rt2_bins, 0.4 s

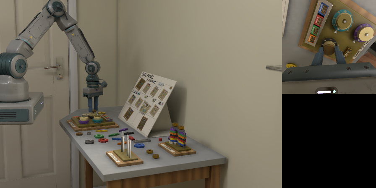R 429 207 77, 0 0 -100, -68 -74 0, 31. Base. Camera 448 -1768 513, 12 98 -18, 99 -12 1

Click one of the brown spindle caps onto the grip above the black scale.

0 128 128 123 128 128 128 207 128 128 128
